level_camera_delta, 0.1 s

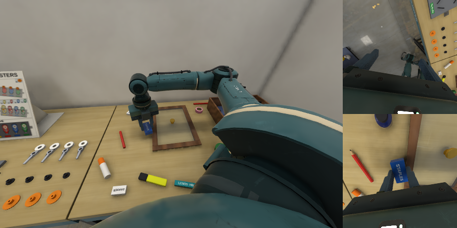R -113 380 372, 0 100 0, 92 0 40, 33. L -594 147 -121, 0 100 0, 54 0 84, 110. Base. Head -45 39. Camera 434, 0 64 77, 100 0 0

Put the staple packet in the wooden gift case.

R563480517500484500492 L500500500500500500500 B500500500
